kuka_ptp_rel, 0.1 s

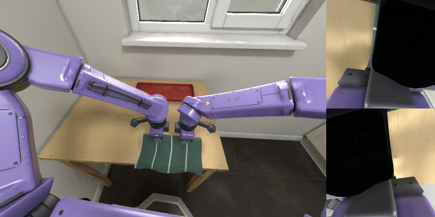R joints 130 19 52 116 102 67 144, 396 -47 26, 0 0 -100, 100 5 0, 20. L joints 140 15 43 119 -36 -57 -4, 392 67 27, 0 0 -100, -100 -5 0, 20. Torso joints 622. Base. Camera 126 10 535, 66 9 -75, 13 -99 0

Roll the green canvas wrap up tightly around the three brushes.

R: PTP_REL {A1 -0.97, A2 -0.60, A3 -0.08, A4 -3.04, A5 0.34, A6 0.99, A7 -2.46}
L: PTP_REL {A1 -1.28, A2 -0.11, A3 0.01, A4 -2.88, A5 0.76, A6 -1.42, A7 -1.41}
L: GRIP(19.9)
